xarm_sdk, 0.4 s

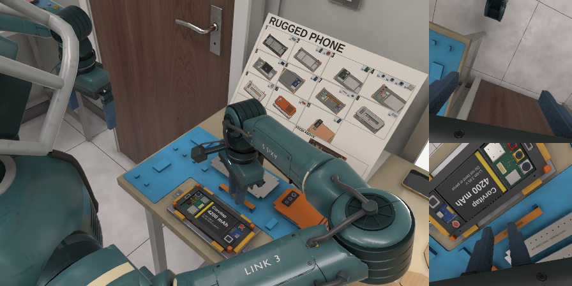R 423 -111 888, -1 0 -100, 40 92 -1, 20. L 305 231 982, 0 1 -100, -18 98 1, 110. Base. Camera 15 -400 1495, 55 49 -68, 68 -73 3
right.set_servo_cartesian([423.0, -110.6, 888.0, -179.6, -0.2, 156.5])
right.set_gripper_position(155)
left.set_servo_cartesian([305.5, 231.3, 982.0, 179.5, 0.2, -169.5])
left.set_gripper_position(850)
base.move(0.0, 0.0, 0.0)

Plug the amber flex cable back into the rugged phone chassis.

right.set_servo_cartesian([440.9, -100.0, 881.2, -179.7, 0.0, 131.3])
left.set_servo_cartesian([305.4, 231.4, 982.0, 179.5, 0.2, -169.5])
base.move(-0.1, 0.1, 0.0)
